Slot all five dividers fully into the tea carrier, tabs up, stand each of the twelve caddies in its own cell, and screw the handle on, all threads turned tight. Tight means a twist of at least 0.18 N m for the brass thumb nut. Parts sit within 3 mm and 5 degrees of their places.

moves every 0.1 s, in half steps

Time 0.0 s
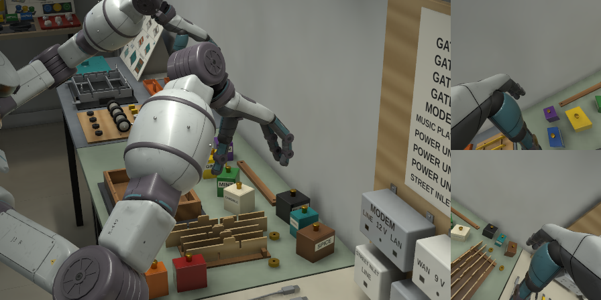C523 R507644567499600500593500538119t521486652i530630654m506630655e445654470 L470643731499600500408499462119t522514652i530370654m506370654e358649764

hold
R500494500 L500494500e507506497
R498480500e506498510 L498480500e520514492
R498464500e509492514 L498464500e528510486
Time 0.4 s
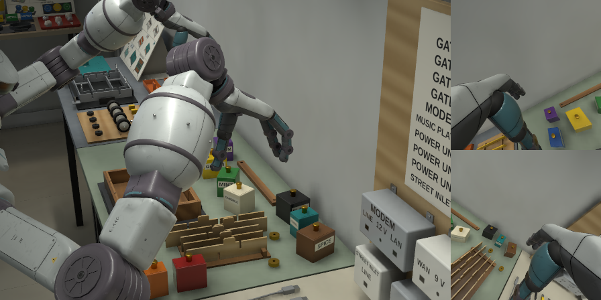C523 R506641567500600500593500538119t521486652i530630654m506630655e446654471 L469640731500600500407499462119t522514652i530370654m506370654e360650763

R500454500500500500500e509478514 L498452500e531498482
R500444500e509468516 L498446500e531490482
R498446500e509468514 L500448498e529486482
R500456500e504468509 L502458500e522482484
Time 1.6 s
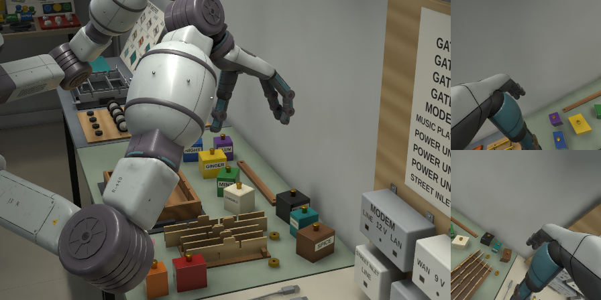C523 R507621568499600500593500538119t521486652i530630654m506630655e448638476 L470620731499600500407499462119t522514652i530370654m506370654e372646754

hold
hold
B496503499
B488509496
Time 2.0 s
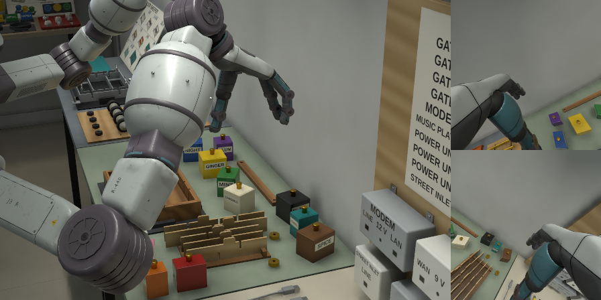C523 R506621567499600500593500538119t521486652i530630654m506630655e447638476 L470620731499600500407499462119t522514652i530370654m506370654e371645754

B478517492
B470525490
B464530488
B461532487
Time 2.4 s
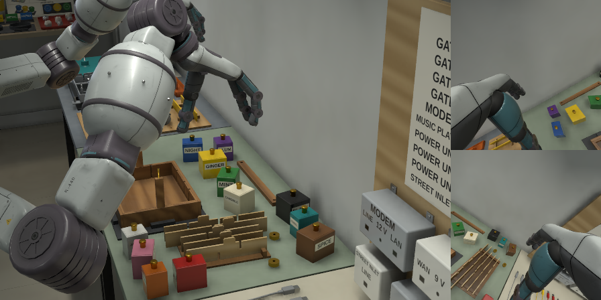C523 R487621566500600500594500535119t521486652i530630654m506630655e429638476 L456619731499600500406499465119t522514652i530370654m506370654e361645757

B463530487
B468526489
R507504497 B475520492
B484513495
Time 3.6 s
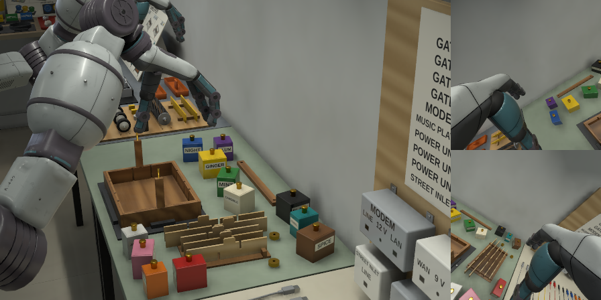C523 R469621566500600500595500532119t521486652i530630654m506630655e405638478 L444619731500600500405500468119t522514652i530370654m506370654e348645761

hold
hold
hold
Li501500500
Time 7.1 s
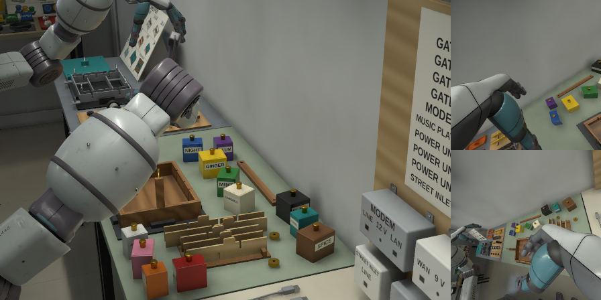C523 R456615574432524569567558546050t522517653i534586655m509589655e395651471 L444619731499600500405500468119t522514652i534371654m509370654e348645761

R523484552527520561500t500511500i500492500m500489500e505524509
R530486557523524562500t500511500i500493500m500493500
R535494562523526562500t500511500i500495500m500495500
R541498567521528560500t500512500m500496500
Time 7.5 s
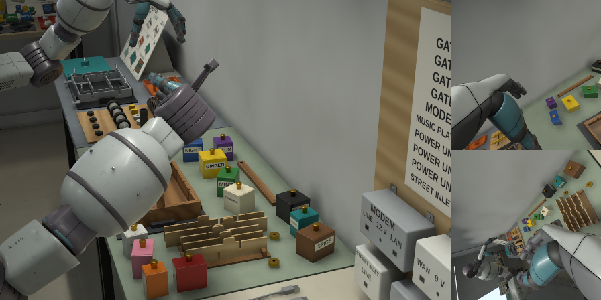C523 R464610588446475581541576551024t522531654i534575655m509576655e396657473 L444619731499600500405499468119t522514652i534371654m509370654e348645761

R543502567522530558500t500512500
R545504567522534558500t500503499i500498499m500497499
R541508565524534558500t500501500i500500499m500499500
R538510560526532556500t500502500
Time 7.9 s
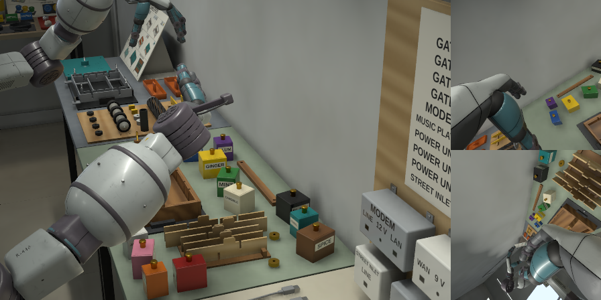C523 R473609601478448583521580556012t522540653i534572655m509573654e397662475 L444619731499600500405499468119t522514652i534371654m509370654e348645761

R532510555528532557500i500501500e494506497
R525510550530530555500e495500495
R516510541532528553500
R509512534536526554500
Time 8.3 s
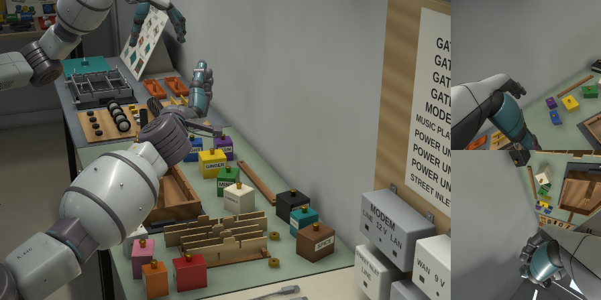C523 R483610613525430566501569573010t522543654i534573654m509573655e396664475 L444619731499600500405499468119t522514652i534371654m509370654e348645761

R504512527536524556500
R500516524536520556500
R497522518536518556500
R500534516532516559500
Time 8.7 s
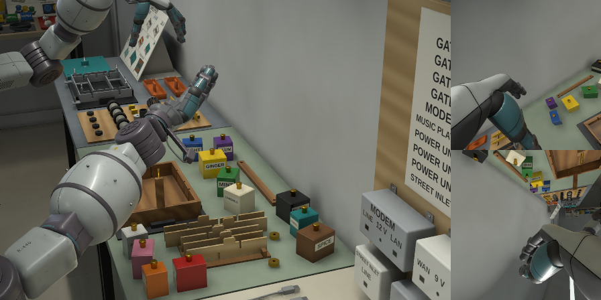C523 R485614617563434540490544589010t522543654i534573654m509573655e398661475 L444619731499600500405499468119t522514652i534371654m509370654e348645761

R504544513525514562500
R506554511521512564500
R509566507515512565500
R513572506508514566500
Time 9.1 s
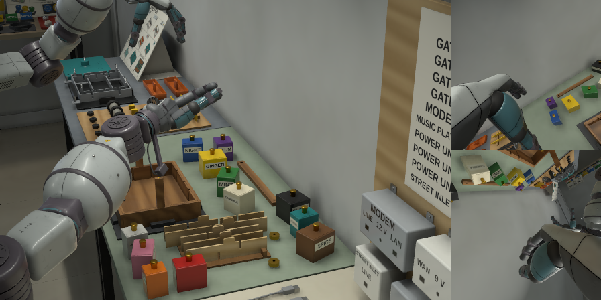C523 R488627618591466522484522596010t522543654i534573654m509573655e401652476 L444619731499600500405499468119t522514652i534371654m509370654e348645761

R512572502504514567500
R510570500500512567500
R509562495498510566500
R507552495498510564500
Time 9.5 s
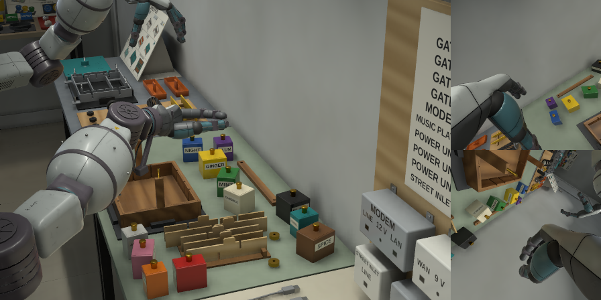C523 R491645617598512513486513598010t522543654i534573654m509573655e405643479 L444619731499600500405499468119t522514652i534371654m509370654e348645761

R503544492498510564500
R499538494498508564500
R495532495498506566500
R491530495498504568500
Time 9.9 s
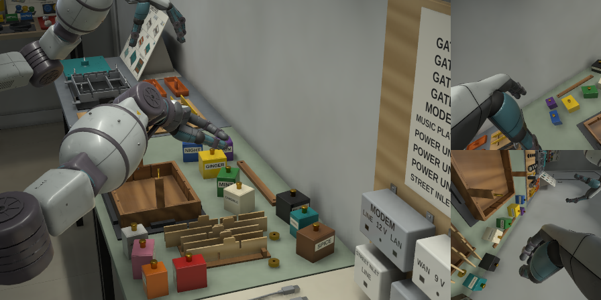C523 R490654616586551507487508599010t522543654i534573654m509573655e409636483 L444619731499600500405499468119t522514652i534371654m509370654e348645761

R487528494498500568500
R484530496498496570500
R485534494498494570500
R487538492498490566500
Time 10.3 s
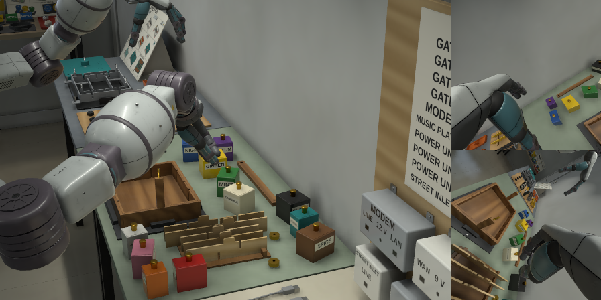C523 R484663614544589506483501598010t522543654i534573654m509573655e415634490 L444619731499600500405500468119t522514652i534371654m509370654e348645761

R488542488499488561500
R490542486500488555500e521520534
R492542487501488545500e518518529
R496540487501490535500
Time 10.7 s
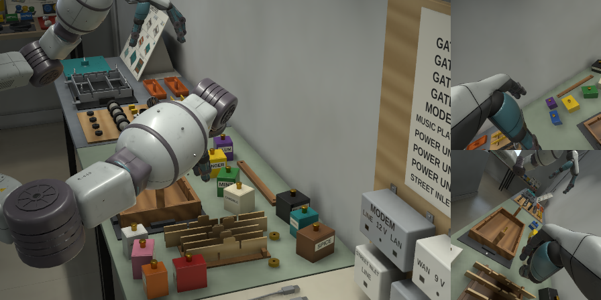C523 R480671612509599509475493597010t522543654i534573654m509573655e419638496 L444619731499600500405499468119t522514652i534371654m509370654e348645761

R499546492499496520500
R500550498
R500550500
R498546500
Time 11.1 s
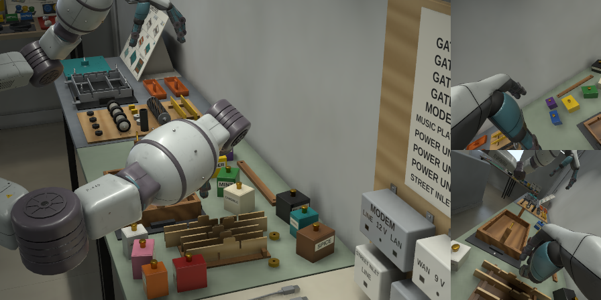C523 R479681611496599509473490596010t522543654i534573654m509573655e420643498 L444619731499600500405499468119t522514652i534371654m509370654e348645761

R500538500
R500534500
R502526500e498504498
R500520500
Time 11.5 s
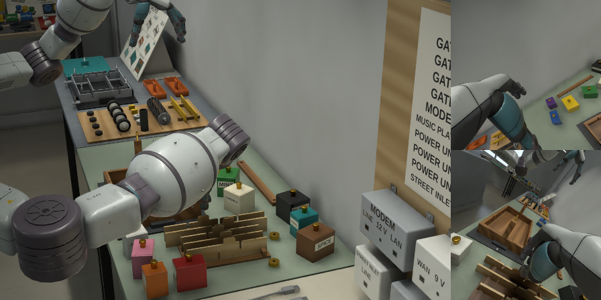C523 R479690610496600509473490596010t522543654i534573654m509573655e419646498 L444619731499600500405499468119t522514652i534371654m509370654e348645761

R500510500
R500508500
hold
hold
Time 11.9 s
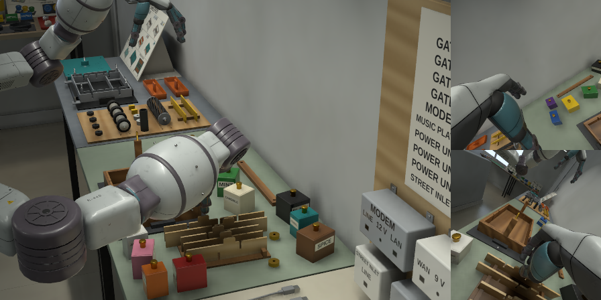C523 R479692610497600509473490596010t522543654i534573654m509573655e419646498 L444619731499600500405499468119t522514652i534371654m509370654e348645761

hold
R500510500
R500522502
R500530502500498500500
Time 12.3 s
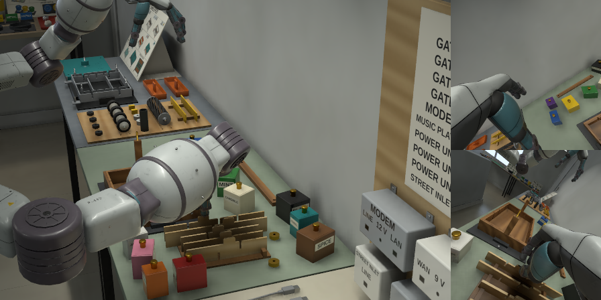C523 R479695611496600509473490596010t522543654i534573654m509573655e419648498 L444619731499600500405499468119t522514652i534371654m509370654e348645761

R500528502
R500526502
R500524502
R500514502
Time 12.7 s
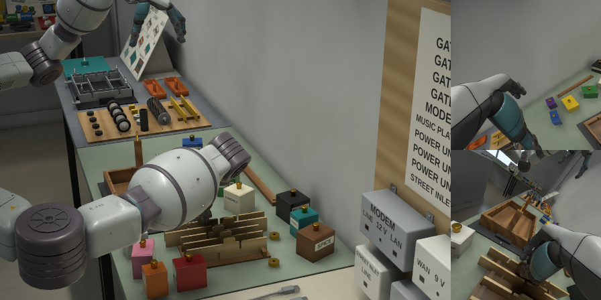C523 R479700611496600509473490596010t522543654i534573654m509573655e419650499 L444619731499600500405499468119t522514652i534371654m509370654e348645761

hold
hold
Rt500503500m500498500
Rt500506500i500496501m500495500
Rm500495500
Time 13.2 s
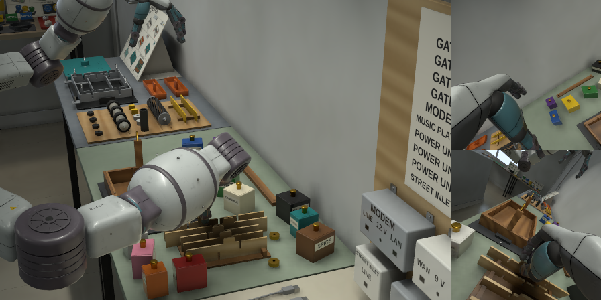C523 R479700611497600509473490596004t522546654i534572655m509570655e419650499 L444619731499600500405499468119t522514652i534371654m509370654e348645761

Rt500506500i500495500m500494500
Rt500501499i500493499m500499499
Rt500505498i499497498m500498498
Rt500509497i499497499m500497498
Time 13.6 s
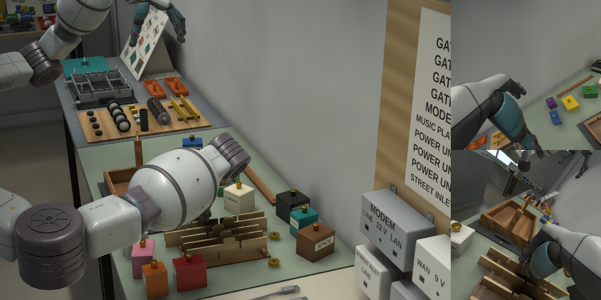C523 R479700611497600509473490596001t522546654i534567655m509568654e419650499 L444619731499600500405499468119t522514652i534371654m509370654e348645761

Rt501512496i499497498m500496498
R500498500
R500484500t501510497i499495498m499495498e500488498
R500466500e501480496
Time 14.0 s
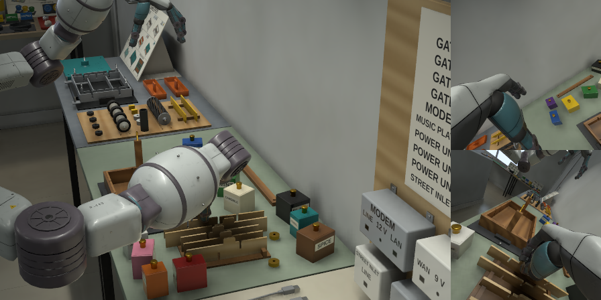C523 R479698611497600509473490596000t522548653i534568655m509568654e419650498 L444619731499600500405499468119t522514652i534371654m509370654e348645761

R500454500
R498452502
R498446502
R496442501500502500500
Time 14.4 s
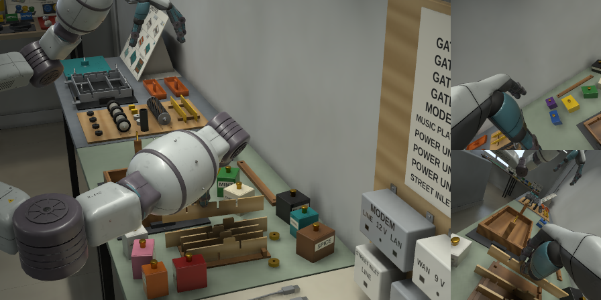C523 R479688611497600509473490596000t522548653i534568655m509568654e420646498 L444619731499600500405499468119t522514652i534371654m509370654e348645761

R485426508500512500500e496464487
R465414517500524500500
R436418523500536502500
R416434524502546502500
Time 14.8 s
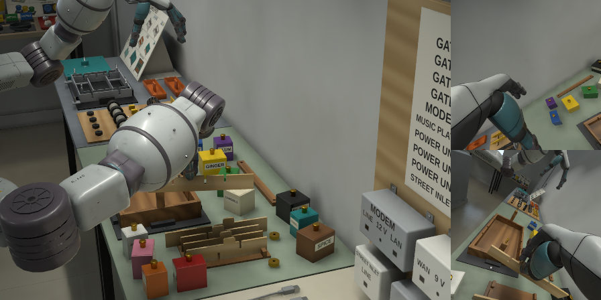C523 R469670615498600509494491599000t522548653i534568655m509568654e417638493 L444619731499600500405499468119t522514652i534371654m509370654e348645761

R405454524502552500500
R403468524502552502500e464464454
R407482529502552502500
R410492531502552502500
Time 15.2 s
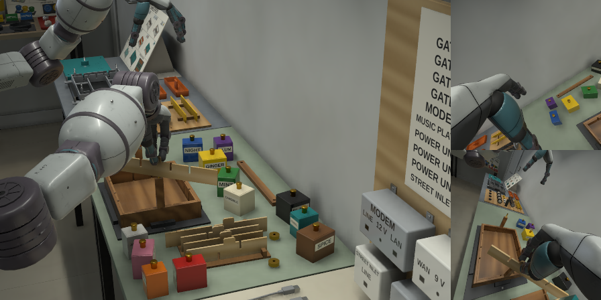C523 R449664621501600509533491594000t522548653i534568655m509568654e410631484 L444619731499600500405499468119t522514652i534371654m509370654e348645761

R416500536502550502500
R425504543502550502500e522498528
R433508553502552502500e544520555
R446520567502556502500e565520595
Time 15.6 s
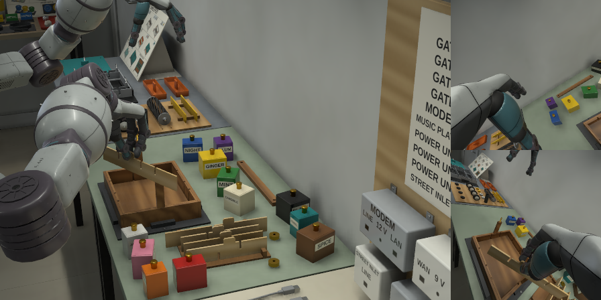C523 R433665631503599510566491574000t522548653i534568655m509568654e415631490 L444619731499600500405499468119t522514652i534371654m509370654e348645761

R457528585502558500500
R475536597500554500500
R495544602500550500500
R512552597500540500500e553518647
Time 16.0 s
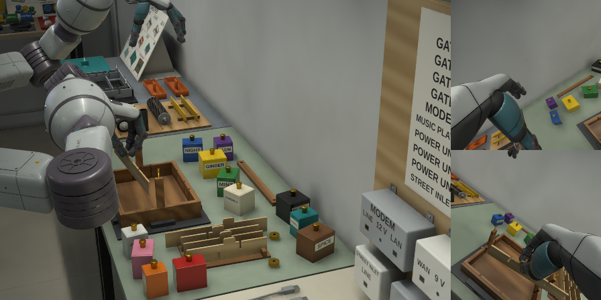C523 R430673652506599509590490543000t522548653i534568655m509568654e431634519 L444620732499600500405499468119t522514652i534371654m509370654e348645761

R522558582498530500500e535520620
R520552556498518500500e518522580
R512542530500508500500
R506528511500504500500
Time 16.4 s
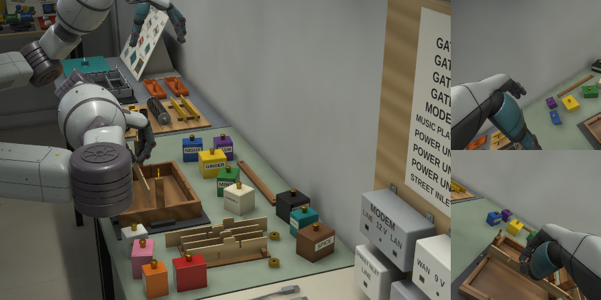C523 R433683662507599508594491532000t522548653i534568655m509568654e435638537 L444620731499600500405499468119t522514652i534371654m509370654e348645761

hold
hold
hold
R502506498498500498500
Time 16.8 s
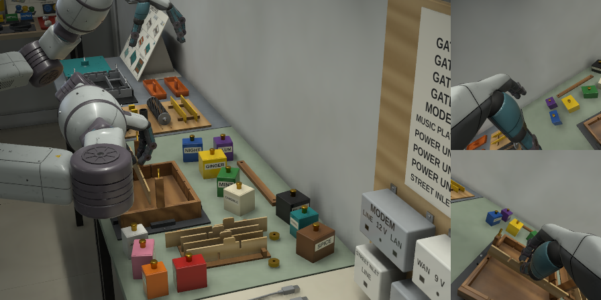C523 R433684662507599508594491532000t522548653i534568655m509568654e436639538 L444619731499600500405499468119t522514652i534371654m509370654e348645761

R502510498496500497500
R504510501494498499500
R504508501
R502510500498500500500
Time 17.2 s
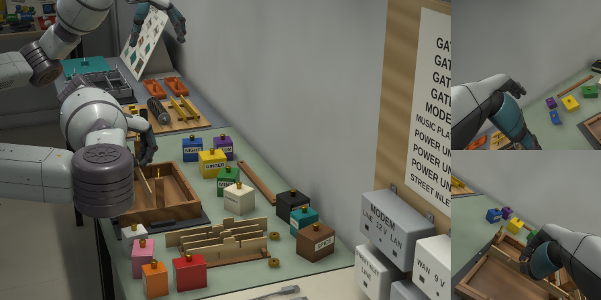C523 R434686662508600505594491533000t522548653i534568655m509568654e436640539 L444619731499600500405499468119t522514652i534371654m509370654e348645761

R500512498
R501512496
R503510494
R503508496
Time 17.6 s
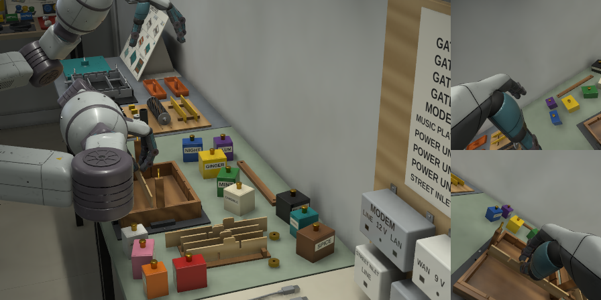C523 R435688661508600505594491533000t522548653i534568655m509568654e435641538 L444619731499600500405499468119t522514652i534371654m509370654e348645761

R500508498
R500512500498500500500
R500514502496500499500
hold
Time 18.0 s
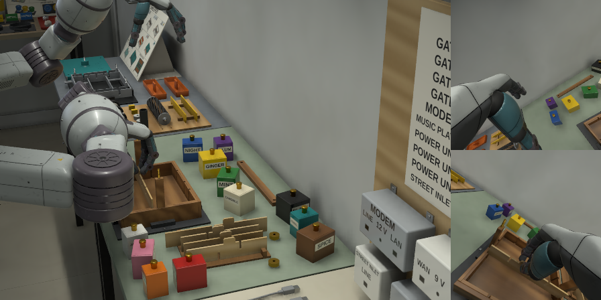C523 R434691662508600503594491533000t522548653i534568655m509568654e436642539 L444619731499600500405499468119t522514652i534371654m509370654e348645761

hold
R500500500
Re502490502
hold
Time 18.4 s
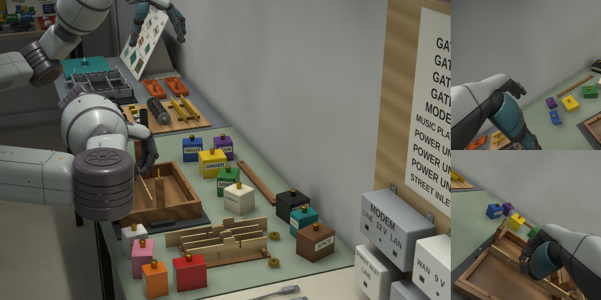C523 R434691662509600503594491533000t522548653i534568655m509568654e436642540 L444620731499600500405499468119t522514652i534371654m509370654e348645761

hold
R500510502498500500500
R498522502496500499500
R498526502
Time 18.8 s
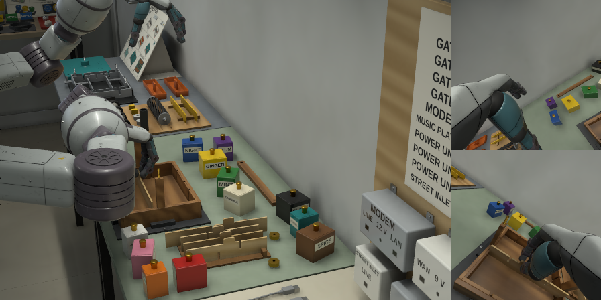C523 R434694662509600501594491533000t522548653i534568655m509568654e436642541 L444619731499600500405499468119t522514652i534371654m509370654e348645761

R500526502
R500522500
R500518500
R500510500
